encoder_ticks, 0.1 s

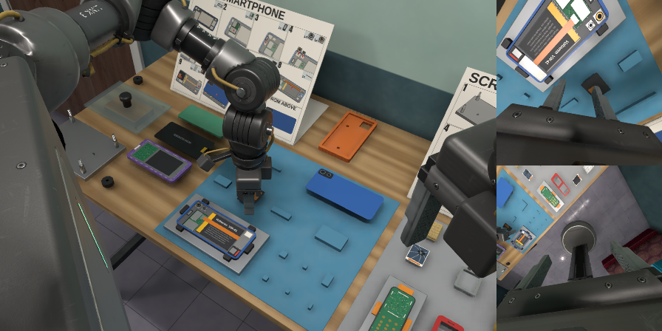R joints 129 17 -85 120 -84 41 -163, 374 -95 482, 0 0 -100, 0 -100 0, 110. L joints 72 55 -105 107 -64 -18 113, 417 379 43, 0 0 -100, 43 90 0, 49. Torso joints 830. Base. Camera 162 -170 787, 29 62 -73, 90 -43 -1
3517,2244,1083,3416,1095,2509,194,110,2872,2674,853,3262,1321,1847,3338,49,830,0,0,2048

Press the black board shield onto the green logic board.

3517,2244,1082,3416,1095,2509,193,110,2869,2680,863,3223,1321,1867,3571,49,830,0,0,2048
